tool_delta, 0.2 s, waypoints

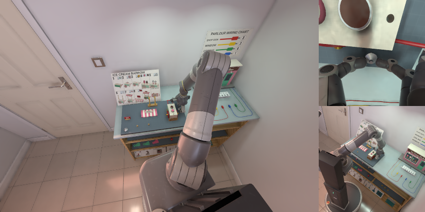R 187 849 646, 0 100 2, -21 -2 98, 19, tips 0 -23 157, 30 121 161, 0 19 159, -30 121 160. Base. Head -21 52. Camera 882, 0 78 62, 100 0 0

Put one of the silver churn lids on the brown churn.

R500500500500500500499t500501500i500503497m500501501r500505496 B500500500 E500500
